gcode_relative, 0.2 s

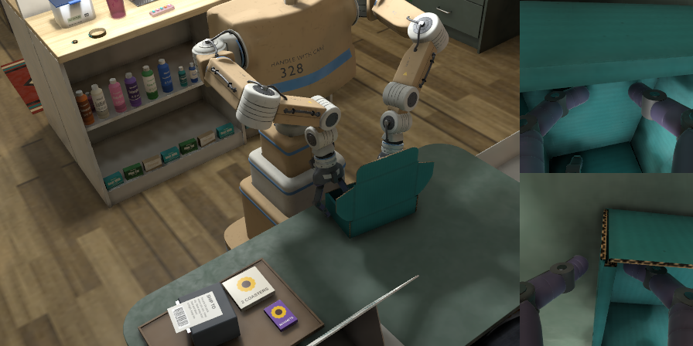R 397 -148 32, 25 -3 -97, 11 99 0, 30, tips 0 -24 146, 0 23 146. L 452 -8 23, 21 -33 -92, 97 -3 24, 33, tips 0 27 146, 0 -23 145. Base. Camera 1356 -911 1196, -67 38 -64, 55 83 -9

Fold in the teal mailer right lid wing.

T1 G91 G1 X0.3 Y0.8 Z16.7 A0.8 B-0.3 C-1.8 S29.8
T2 G91 G1 X0.0 Y0.0 Z0.0 A0.0 B0.0 C0.0 S53.7
T2 M100 (index) 0.0 -2.6 -0.3
